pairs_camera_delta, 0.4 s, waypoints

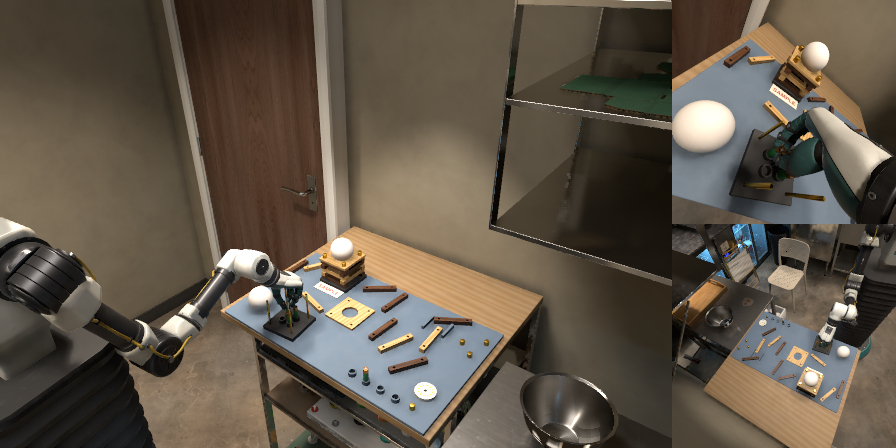R -142 232 1470, 5 87 48, 70 -38 60, 6, tips 15 35 124, 24 56 126, 6 57 126, -10 42 57, -22 41 52. Base. Camera 983, -5 -87 -48

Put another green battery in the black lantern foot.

position x=+0 y=-25 z=-15 grip=+5 thumb thumb_x=+0 thumb_y=+0 thumb_z=+0 index index_x=+0 index_y=+1 index_z=-1 middle middle_x=+0 middle_y=+1 middle_z=-1 ring ring_x=+0 ring_y=+0 ring_z=+0 little little_x=+1 little_y=-1 little_z=+1 | base forward=+0 left=+0 turn_left=+0.0
